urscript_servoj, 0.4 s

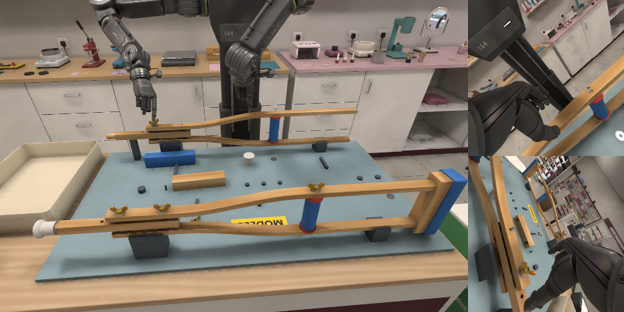R joints 88 98 -122 130 27 -26 32, 394 -352 188, 24 -15 -96, 85 52 13, 60, tips 12 -10 103, 12 89 103, 5 36 62, -8 34 55, -18 33 50. L joints 107 -11 -143 74 164 -80 -139, 391 -13 218, -8 9 -99, 99 -9 -9, 40, tips 12 -13 104, 17 -66 106, 3 -66 106, -11 -67 102, -23 -68 92. Torso joints 920. Base. Camera 1207 -118 551, -83 5 -55, 7 100 -1
servoj([1.5421, 1.7082, -2.1342, 2.2654, 0.4756, -0.4463, 0.5562]) # right
rq_move(64) # right
set_thumb([0.012, -0.010, 0.103]) # right
set_index([0.012, 0.089, 0.103]) # right
set_middle([0.005, 0.036, 0.062]) # right
set_ring([-0.008, 0.034, 0.055]) # right
set_little([-0.018, 0.033, 0.050]) # right
servoj([1.8752, -0.1928, -2.4886, 1.2888, 2.8560, -1.4014, -2.4339]) # left
rq_move(127) # left
set_thumb([0.012, -0.013, 0.104]) # left
set_index([0.017, -0.066, 0.106]) # left
set_middle([0.003, -0.066, 0.106]) # left
set_ring([-0.011, -0.067, 0.102]) # left
set_little([-0.023, -0.068, 0.092]) # left
set_torso([0.920])
set_base([0.000, 0.000, 0.0000])

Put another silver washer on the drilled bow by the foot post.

servoj([1.5424, 1.7073, -2.1346, 2.2657, 0.4748, -0.4472, 0.5576]) # right
rq_move(134) # right
set_thumb([0.013, 0.004, 0.096]) # right
set_index([0.012, 0.070, 0.093]) # right
set_ring([-0.009, 0.034, 0.055]) # right
set_little([-0.017, 0.033, 0.049]) # right
servoj([1.8700, -0.1460, -2.4665, 1.3023, 2.8605, -1.3703, -2.3614]) # left
rq_move(126) # left
set_thumb([0.013, -0.012, 0.104]) # left
set_ring([-0.011, -0.066, 0.102]) # left
set_base([0.000, 0.000, 0.0002])
